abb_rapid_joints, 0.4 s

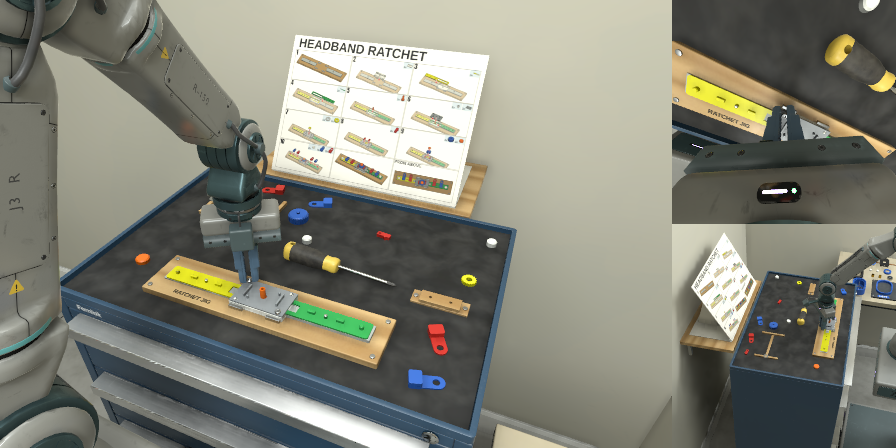R joints 10 12 12 128 -4 40 -29, 431 8 37, 0 0 -100, 57 -82 0, 8. Torso joints 550. Base. Camera -39 -368 538, 74 35 -57, 43 -90 0
MoveAbsJ [9.7,12.4,12.2,127.8,-4.4,40.0,-28.9], vmax, fine, tool0;
g_MoveTo 7.7;
Set_torso [550.4];
Set_base [0.0,0.0,0.0];

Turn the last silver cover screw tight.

MoveAbsJ [3.6,12.2,4.4,127.7,-1.4,39.9,13.3], vmax, fine, tool0;
g_MoveTo 0.3;
